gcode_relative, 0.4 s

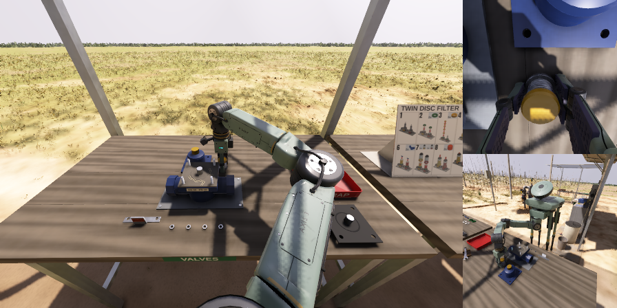R 783 34 21, 0 0 -100, 100 0 0, 43. Base. Camera 244 -1 464, 81 -1 -58, -1 -100 0

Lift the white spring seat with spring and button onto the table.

G91 G1 X0.1 Y0.0 Z-0.4 A0.0 B0.0 C0.0 S54.0
